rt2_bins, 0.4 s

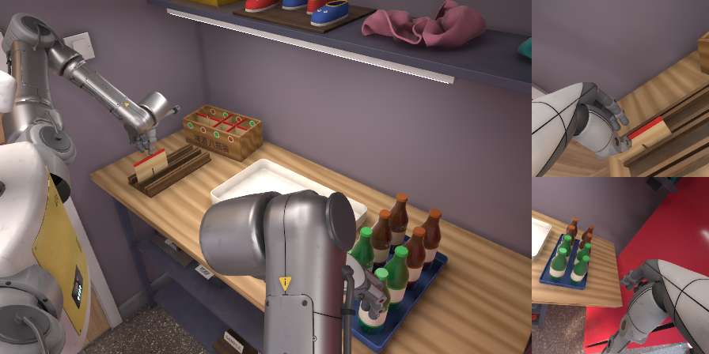R 481 -277 1216, 0 0 -100, 100 0 0, 104, tips 9 -10 133, 25 112 135, 7 113 135, -11 113 131. L 292 635 991, -2 5 -100, 51 -86 -5, 18, tips 16 -33 134, 26 -68 135, 7 -68 135, -11 -43 71. Base. Camera 302 -557 1694, 26 76 -60, 94 -34 -2

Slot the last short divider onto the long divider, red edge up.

0 128 128 128 128 128 128 0 128 128 128 128 128 128 128 128 128 128 128 128 115 121 127 128 127 126 209 128 128 128 128 128 128 128 128 128 128 128 128 128 128 128
